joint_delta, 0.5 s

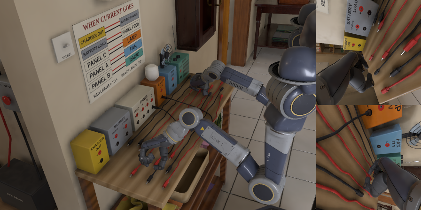R joints 14 15 -13 94 -25 -70 -10, 527 -332 10, -1 -54 -84, 100 -2 0, 1, tips 18 35 106, 18 58 108, 7 44 69, -10 40 61, -21 40 55. L joints 35 10 -40 109 -25 -80 -8, 475 299 43, 0 54 -84, -100 1 0, 8, tips 18 -30 106, 18 -63 108, 6 -44 74, -10 -40 66, -21 -39 59. Torso joints 553. Base. Camera 61 919 757, 43 -74 -52, -88 -46 -7

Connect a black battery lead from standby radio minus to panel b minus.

R567515540479565548401499t501509496i502491496m500501495r500500497l499501496 L500500500500500500500501t501500500i500500499m500500500r500500500l500500500 B500500500
